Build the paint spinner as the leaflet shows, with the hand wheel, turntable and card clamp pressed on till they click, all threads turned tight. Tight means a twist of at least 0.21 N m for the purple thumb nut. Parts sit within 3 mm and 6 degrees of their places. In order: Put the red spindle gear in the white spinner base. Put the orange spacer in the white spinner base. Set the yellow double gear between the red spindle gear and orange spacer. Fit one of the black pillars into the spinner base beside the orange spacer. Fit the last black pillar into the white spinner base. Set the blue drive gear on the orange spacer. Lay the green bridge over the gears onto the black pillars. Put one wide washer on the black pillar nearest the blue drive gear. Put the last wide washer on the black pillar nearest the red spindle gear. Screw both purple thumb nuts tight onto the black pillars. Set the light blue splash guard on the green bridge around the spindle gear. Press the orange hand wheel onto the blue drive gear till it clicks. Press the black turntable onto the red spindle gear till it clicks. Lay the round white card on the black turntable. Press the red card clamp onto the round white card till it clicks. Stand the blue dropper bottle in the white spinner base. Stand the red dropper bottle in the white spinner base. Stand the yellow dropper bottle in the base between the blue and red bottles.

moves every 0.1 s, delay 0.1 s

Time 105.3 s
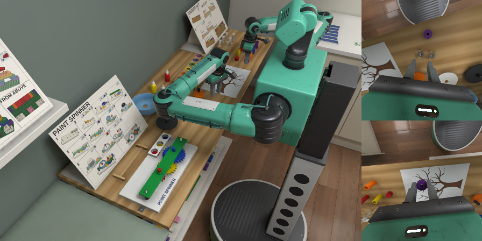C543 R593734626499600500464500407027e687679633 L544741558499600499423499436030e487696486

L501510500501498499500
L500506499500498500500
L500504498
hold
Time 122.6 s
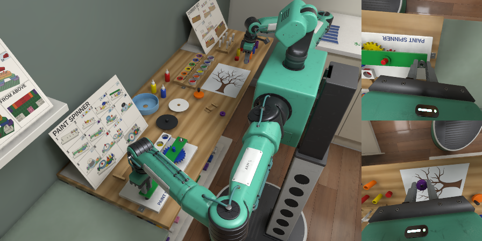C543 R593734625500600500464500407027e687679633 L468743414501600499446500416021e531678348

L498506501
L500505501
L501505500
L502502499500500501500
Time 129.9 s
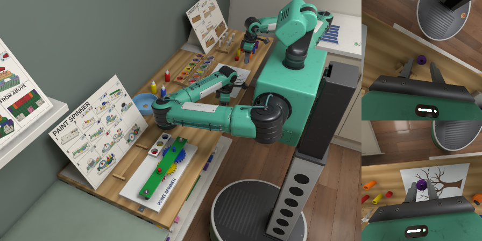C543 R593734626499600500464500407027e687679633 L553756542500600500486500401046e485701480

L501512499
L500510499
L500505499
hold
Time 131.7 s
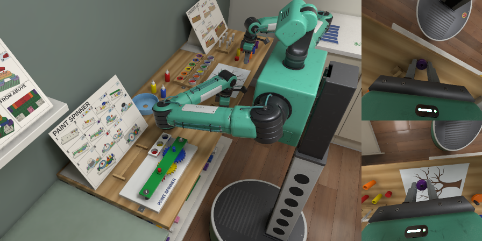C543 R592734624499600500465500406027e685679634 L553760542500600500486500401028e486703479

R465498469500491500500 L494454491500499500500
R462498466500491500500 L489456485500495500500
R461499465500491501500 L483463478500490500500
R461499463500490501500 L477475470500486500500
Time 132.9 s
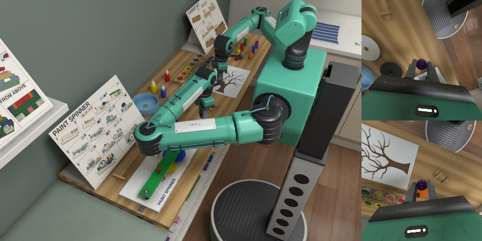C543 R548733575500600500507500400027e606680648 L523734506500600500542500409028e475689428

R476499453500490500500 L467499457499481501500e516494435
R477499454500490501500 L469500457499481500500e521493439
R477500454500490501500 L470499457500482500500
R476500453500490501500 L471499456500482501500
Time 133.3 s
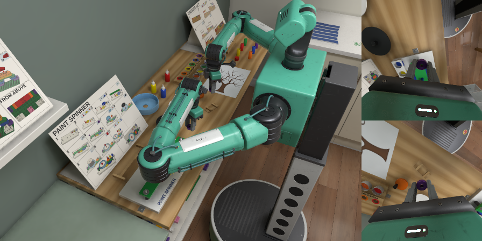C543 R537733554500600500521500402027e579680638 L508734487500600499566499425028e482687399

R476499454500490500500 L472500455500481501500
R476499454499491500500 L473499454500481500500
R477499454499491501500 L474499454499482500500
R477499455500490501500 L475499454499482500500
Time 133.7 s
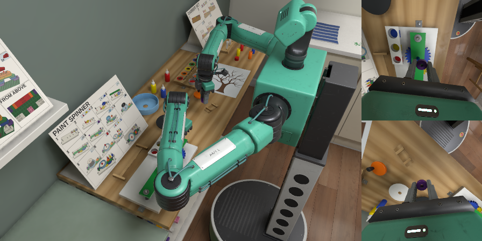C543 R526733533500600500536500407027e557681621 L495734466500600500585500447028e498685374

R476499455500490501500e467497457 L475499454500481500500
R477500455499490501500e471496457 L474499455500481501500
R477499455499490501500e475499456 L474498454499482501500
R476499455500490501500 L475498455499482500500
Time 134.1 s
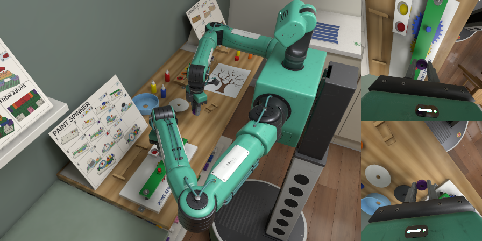C543 R515734512500600500550500413027e543680601 L483734445500600500596499473028e514682358

R476500455500490500500 L475499456500481500500
R478502457499490500500 L478501460500482501500
R480504462499490501500 L481502465499483501500
R487507474499493501500 L486502474499487501500
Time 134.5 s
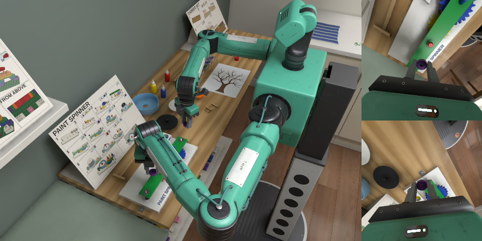C543 R505734492501600500562500422027e533680581 L472735425501600500600499501028e526679350

R493509486499496501500 L490503482500491500500
R497506496 L494505490500494500500
L498505494
L500503497500498501500
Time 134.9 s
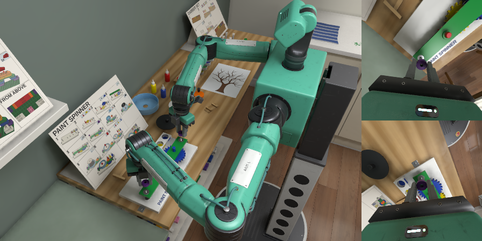C543 R500737484500600499568500427027e531681573 L467737416501600500599499517028e530678349

L501502499
hold
hold
hold
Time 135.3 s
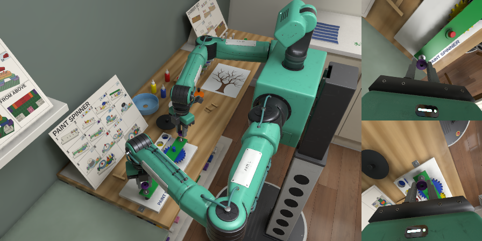C543 R500738484500600499568500427027e531682573 L467738415500600500598500519028e531678348

hold
hold
R503499502 L502499502
L502498503
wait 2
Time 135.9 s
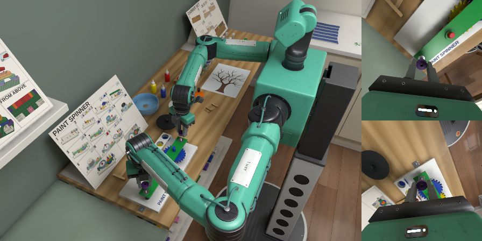C543 R501738484500600499568500427027e531682573 L467738416500600500598500518028e530678348

hold
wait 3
L501504500
L501509500
L502509500
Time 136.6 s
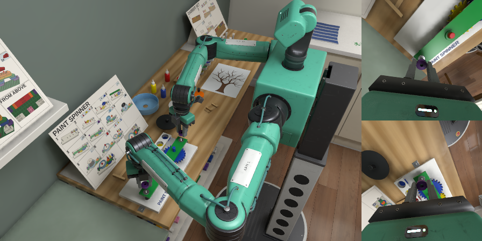C543 R501738484500600499568500427027e531682573 L467739416500600500598500518028e530678348

L502506500
L502505498
L502506497
L502508499
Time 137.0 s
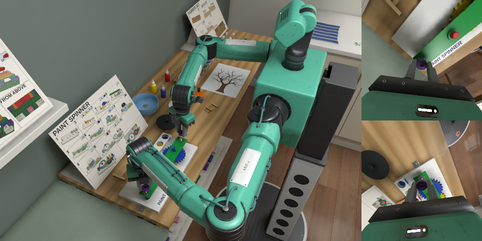C543 R501738484500600499568500427027e531682573 L467743415500600499598500518028e530678348

L502509500
L502506500
hold
hold
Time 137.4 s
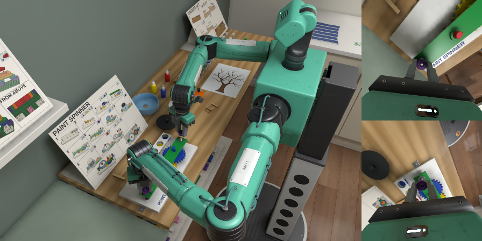C543 R501737484500600499568500427027e531681573 L467746415500600500598500518028e531678348

R501503500
R501508500
R501508500
R501506500
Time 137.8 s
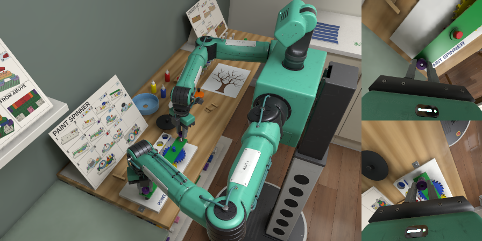C543 R501740484500600499568500427027e531683573 L467746415500600500598500518028e531678348

R499506499
R498506499
R500508500
R502509500
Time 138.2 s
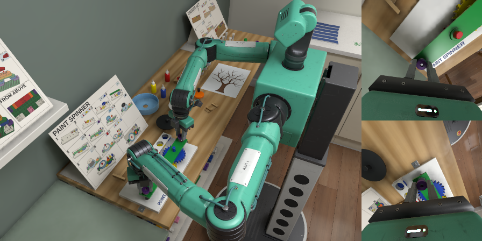C543 R500743484500600499568500427027e531684572 L467746415500600500598500518028e531678348

R502505500
hold
hold
R501500500500513500500 L502502500499514499500
R501500500500528500500 L502502500499530499500
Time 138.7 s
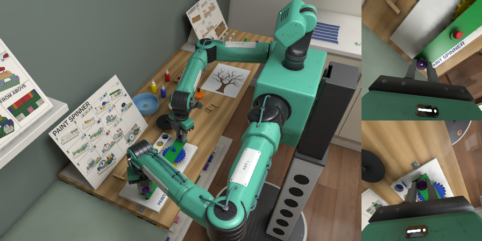C543 R500745484500600499568500427027e531685572 L467746415500600500598500518028e531678348

R501501500500541501500 L502502500500543500500
R501501500500550501500 L502502500500551500500
R501501501500554500500 L502502500500554500500
R501501501500554500500e500507498 L502502500500554500500
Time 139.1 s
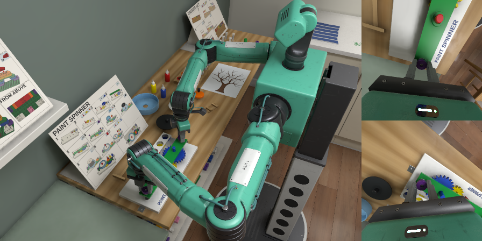C543 R500745484499600499517500401027e531686572 L467746415500600499591500459027e530678349

R501501501500555500500 L502502500499554500500
R501501501500555500500 L502502500499555500500
R501501501500555500500 L502502500500555500500
R501500502500555500500 L502502500499555500500
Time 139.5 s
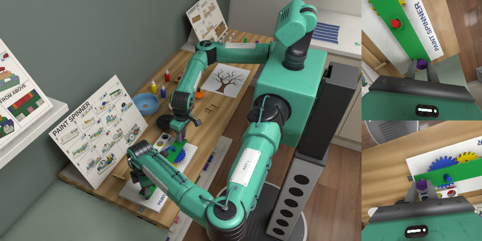C543 R500745484500600500439499421027e531688572 L467746415500600499533500405027e530678348

R501500502500554500500e501509500 L502502500499554500500
R501500502500554500500 L502502501499554500500
R502500502500555500500 L502502501499555500500
R502500502500555501500 L502502501499555500500
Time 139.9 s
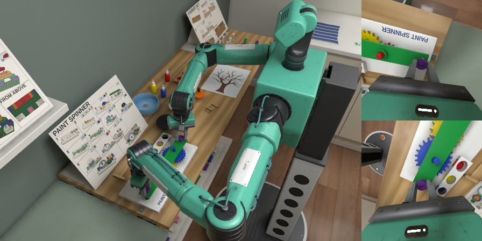C543 R500745484500600500400500492027e532691572 L467746415500600500452500412027e530678348

R502500502500555500500 L502502501499555500500
R502500502500555500500 L502502501500555500500
R502500502500555500500e501510498 L502502501500555500500
R503500501500554500500 L502502501500555500500
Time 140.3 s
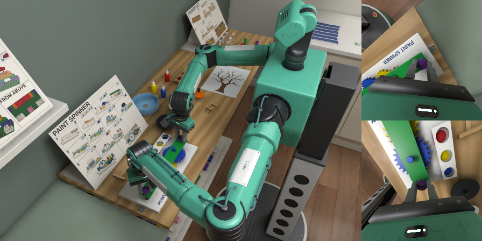C543 R500745484500600500427500568027e532693572 L467746415500600499403500476027e530678349

R503500501500555501500 L502502501500555500500
R503500501500555500500e501504499 L502502501500555500500e499505501
R503500501500554500500e502513497 L502502501500554500500
R503500501500554500500 L502502501500555500500
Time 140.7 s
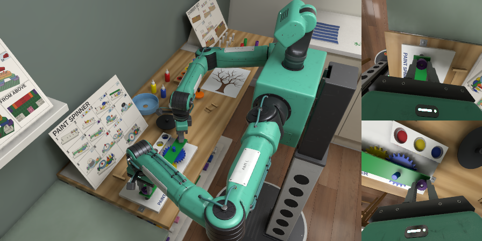C543 R499745484499600499501501600027e532696572 L467746415501600499417501556027e530678349

R503500500500555500500 L502502501500555500500
R503500500500555500500 L502502501500555500500
R503500500499554500500 L502502501500555500500
R503500500499553500500 L502502501500553500500
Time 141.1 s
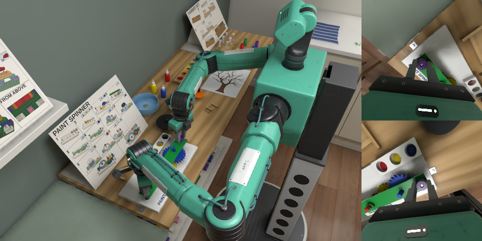C543 R500745484499600500575500566027e533701571 L467746415500600499485501599027e530678349

R502500500499545500500 L502502501500546500500
R502500499499534500500 L502502501500536500500
R502500499499520500500 L502502501500521500500
hold
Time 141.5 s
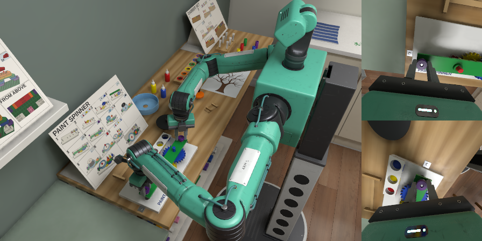C543 R500745484500600500600500506027e534705570 L467746415500600499551501586027e530678349

hold
R502500499499500500510 L502502501500500500510
hold
hold
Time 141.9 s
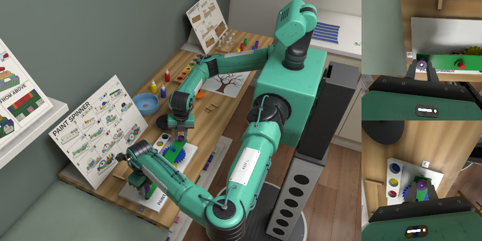C543 R500745484500600500600500500027e534706570 L467746415500600499556501583027e530678349

L502499500
R501499502500498501500 L502498500500498500500
R501499501500486501500 L502498501500486500500
R501499500500472500500 L501499501500472500500
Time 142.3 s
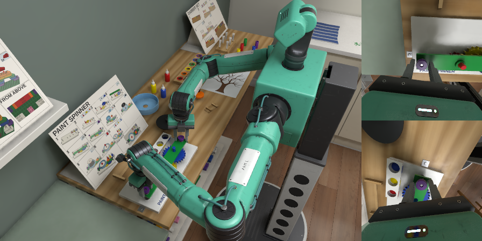C543 R500746484499600500600501501037e534706570 L467747415501600499555500583037e530678349

R502499500500459500500 L501499500500459500500
R502499501500450500500 L501499500500450500500
R501499501501447500500 L502499500500447500500
R501499500500446500500 L502499501500446500500
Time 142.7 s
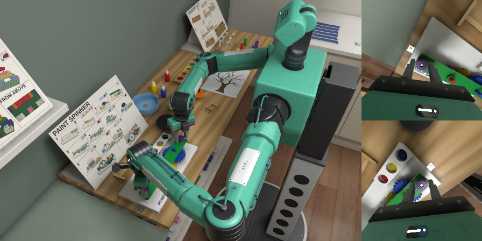C543 R500746484499600500583501556037e533702571 L467747415501600499500501600037e530678349

R502499500500446500500 L501498501499446500500
R502499501500445500500 L501499501499446500500
R501499501500446500500 L501499500500446501500
R501499501500446500500e499496499 L501499500500445501500
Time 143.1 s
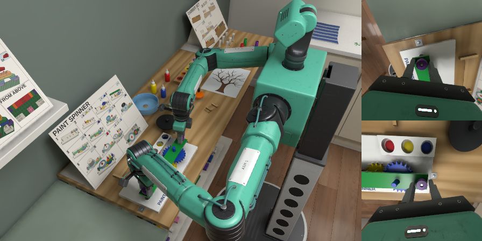C543 R500746484499600500514500599037e533697572 L467747415501600499426501568037e530677349

R502499500500446500500 L502498500500446500500
R502499500500446500500 L502499501500446500500
R501499501500446500500 L501499501500446500500
R501500501500446500500 L501499501500446500500
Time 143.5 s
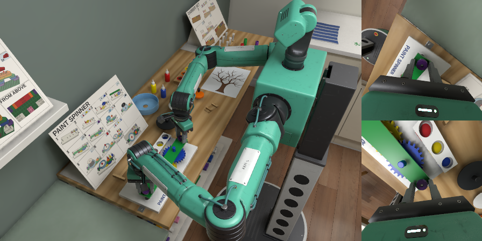C543 R500746484500600500436500577037e532694572 L467747415500600499400500491037e530677349

R501499501500446500500 L502499500500446500500
R502499501500446500500 L502499500500446500500
R502499500500446500500 L501499500500446500500
R501499500500446500500 L501499501500446500500
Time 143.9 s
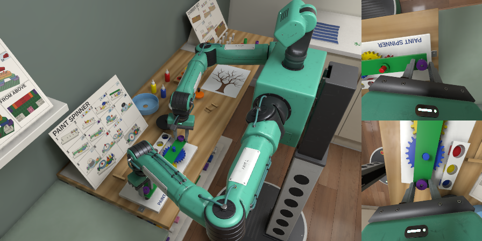C543 R500746484500600500400500505037e532690572 L467747415500600499439499420037e530677349

R501499500500446500500 L501499501500446500500
R501499501500446500500 L502498501500446500500
R502499501500446500500 L502498500500446500500
R502499501500446500500 L502499500500446500500
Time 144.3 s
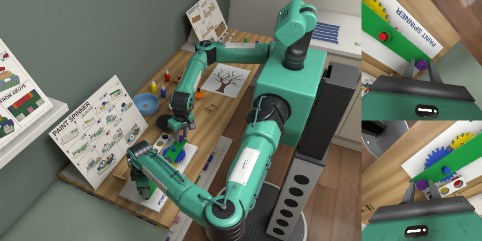C543 R500746484499600500429499429037e531688572 L467747415501600499518499402037e530677349

R501499500500446500500e500500499 L501499500500446501500
R501499500501446500500 L501499500500446501500e498503500
R502499500501446500500 L501499501500446500500
R501499501500447500500 L501499501500447500500
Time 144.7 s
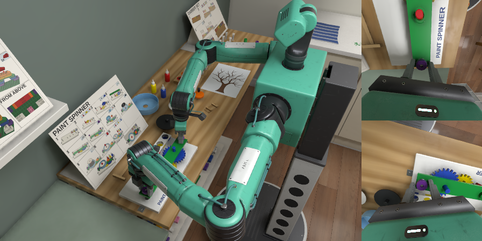C543 R500746484499600500504500400037e531687572 L467747415500600499585499447037e530677349

R501499501500455500500 L501498500500455500500
R502500501500465500500 L502499500500465500500
R502499500500480500500 L502499500500480501500
hold
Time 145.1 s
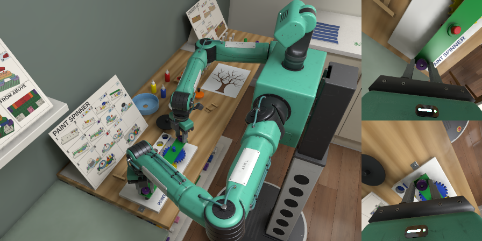C543 R500746484499600500567500426037e531685572 L467747415501600499599499513037e530677349

hold
R501499500500500500463 L501499501500501500463
hold
L501498501500500500500
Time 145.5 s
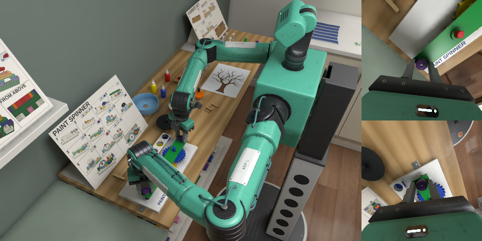C543 R500746484500600500571500429027e531685572 L467747415500600499598500518031e530677349

hold
R502499501500503500500 L502498501500502500500
R502499501500515500500 L502499501500514500500
R502499501500529500500 L502499501500529500500
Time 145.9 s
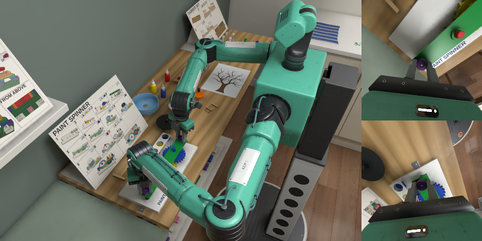C543 R500746484500600500570500428027e531685572 L467747415500600499599500517027e530677349

R501499501500541500500 L502499501500542500500
R501499501500550500500 L502499501500550500500
R501499501500553501500 L502499501500553500500
R501499501500554501500 L502499501500554500500
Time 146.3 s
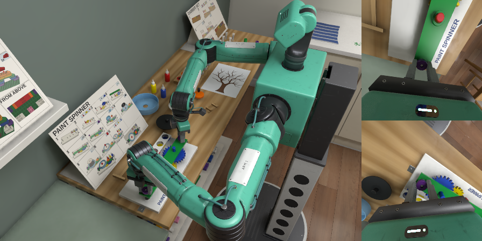C543 R500746484500600500518500402027e531686572 L467747415500600499591500459027e530677349

R501499501500554501500e501508500 L502499501500554500500
R501499501500554501500e501507499 L502499501500554500500e499503501
R501499501500554501500 L502499501500554500500
R501499501500554501500 L502499501500554500500
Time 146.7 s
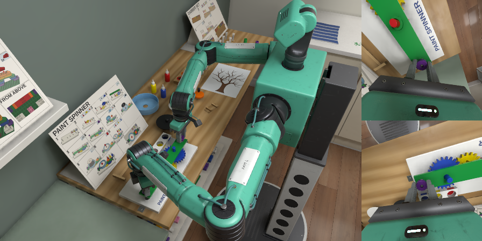C543 R500746484500600500440500420027e531688572 L467747415500600499532499405027e530677349

R501499501500554501500 L502499501500554500500
R502499502500554501500e501508499 L502499501500554500500
R502499502500554501500 L502499500500554500500
R502499502500554501500 L502499500500554500500
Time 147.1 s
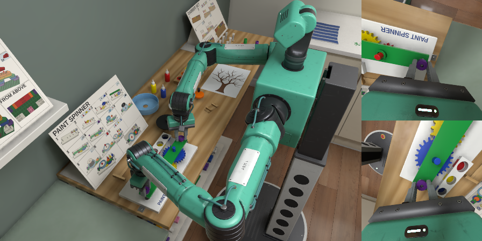C543 R500746484500600500400500491027e532690572 L467747415500600499452500413027e530677349

R502499501500554501500 L502499500500554500500e499505500
R502499501500554501500 L502499500500554500500
R502499501500554501500 L502499500500554500500
R502499501500554501500 L502499500500554500500
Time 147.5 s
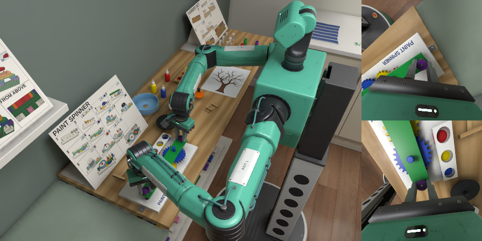C543 R500746484500600500426500568027e532693572 L467747415501600499403500477027e530678349

R502499501500554501500 L502499501500554500500
R503499501500554501500 L502499501500554500500
R503499501500554500500e502511497 L502499501500554500500
R503499501500554500500e503508497 L502499501500554500500e499502500
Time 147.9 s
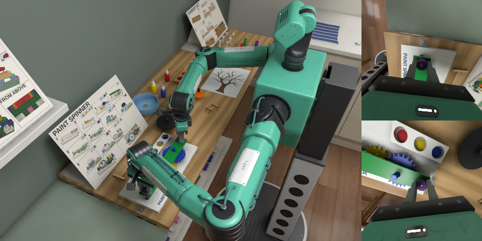C543 R500746484500600500500500600027e532696572 L467747415501600499417501556027e530677349

R503499500500554500500e502512496 L502499501500554500500
R502499500500553500500 L502499501500559500500
R502499500500554500500 L502499501500556500500
R502499500500553501500 L502499501500553500500
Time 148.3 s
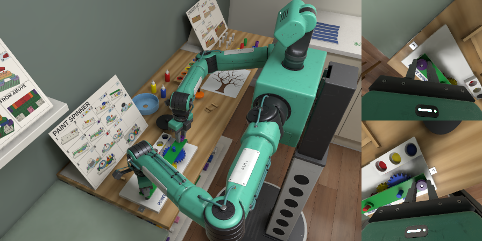C543 R500746484500600500574500568027e533701571 L467747415500600499486501599027e530678349

R502499500500545501500 L502499501500546500500
R502499500499535501500 L502499501500535500500
R502499500499520501500 L502499501500520500500
hold
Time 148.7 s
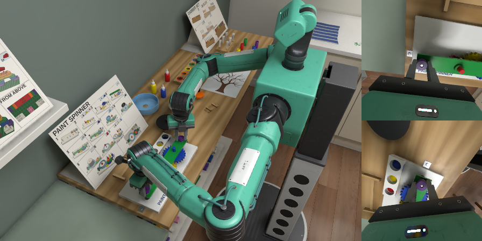C543 R500746484500600500600500505027e534705570 L467747415500600499552501586027e530678349

R502499500500501500500
hold
hold
R502499500500500500510 L502499501500500500510
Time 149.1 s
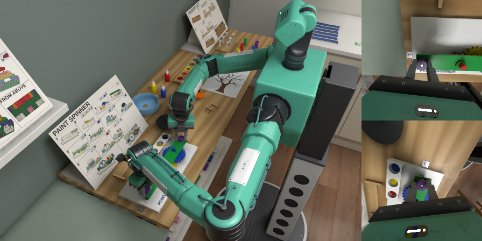C543 R500746484500600500600500499027e534705570 L467747415500600499557501582027e530678349

hold
hold
hold
hold
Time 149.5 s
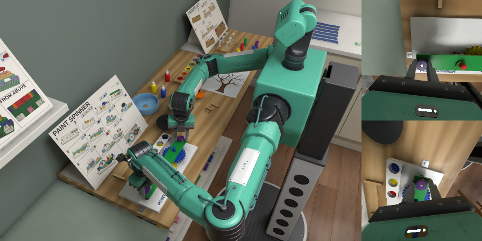C543 R500746484500600500600500499037e534705570 L467747415500600499557501582027e530678349

hold
R501499500500497501500 L501498500500497500500
R501499500500485501500 L501498500500485500500
R501499501500472500500 L501499500500471500500
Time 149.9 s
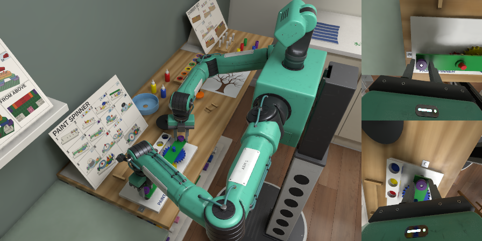C543 R500746484500600500600500501037e534705570 L467747415500600499555501583037e530678349

R501499501500459500500 L501499501500459500500
R501499501500450500500 L501498501500450500500
R502499500500447500500 L502499500500447500500
R502499500500446500500 L502499500500446501500
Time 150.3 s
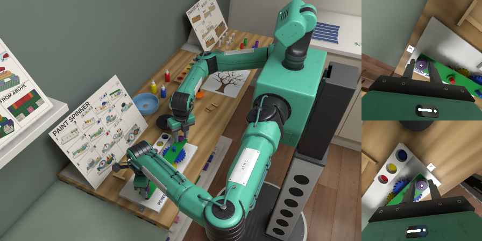C543 R500746484499600500583501556037e533701571 L467747415501600499500501600037e530678349

R502499500500446500500e499493501 L501499500500446501500
R501499501500446500500 L501498501500446500500
R501499501500446500500 L501499501500446500500
R501499501500446500500 L501499501500446500500
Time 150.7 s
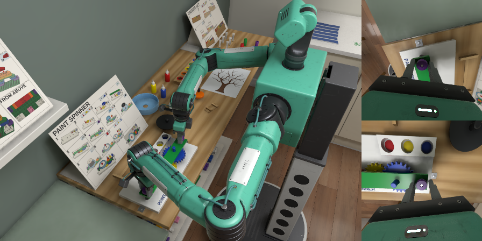C543 R500746484500600500514500599037e533697572 L467747415500600499426501568037e530677349

R502499501500446500500 L502499500500446500500
R501499501500446500500 L502499500500446500500
R501499500500446500500 L501498500500446500500
R502499500500446500500 L501498501500446500500
